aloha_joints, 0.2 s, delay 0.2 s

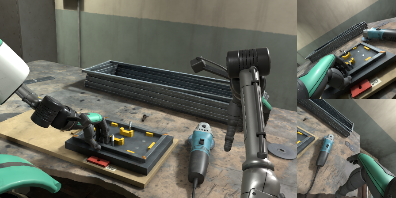R joints 108 66 -51 96 76 -91 23, 609 -346 203, 0 1 -100, 100 5 0, 96, tips 15 -12 123, 21 106 124, 4 106 125, -13 107 122, -28 104 102. L joints 138 37 -112 131 44 -77 114, 549 33 61, 33 -13 -94, -94 -12 -31, 14, tips 15 -32 123, 22 -62 126, 3 -61 125, -12 -60 122, -27 -61 109. Torso joints 74. Base. Camera 6 -509 500, 77 53 -35, 59 -80 7
[2.416, 0.642, -1.957, 2.287, 0.773, -1.348, 1.993, 0.15, 0.015, -0.032, 0.123, 0.022, -0.062, 0.126, 0.003, -0.061, 0.125, -0.012, -0.060, 0.122, -0.027, -0.061, 0.109, 1.880, 1.148, -0.885, 1.676, 1.333, -1.590, 0.398, 1.00, 0.015, -0.012, 0.123, 0.021, 0.106, 0.124, 0.004, 0.106, 0.125, -0.013, 0.107, 0.122, -0.028, 0.104, 0.102, 0.074, 0.000, 0.000, 0.000]

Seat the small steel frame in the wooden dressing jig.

[2.416, 0.641, -1.957, 2.287, 0.772, -1.348, 1.994, 0.35, 0.014, -0.019, 0.125, 0.021, -0.069, 0.125, 0.003, -0.068, 0.125, -0.012, -0.069, 0.122, -0.027, -0.070, 0.110, 1.880, 1.148, -0.885, 1.675, 1.333, -1.590, 0.398, 1.00, 0.015, -0.012, 0.123, 0.021, 0.106, 0.124, 0.004, 0.106, 0.125, -0.013, 0.107, 0.122, -0.028, 0.104, 0.102, 0.074, 0.000, 0.000, 0.000]
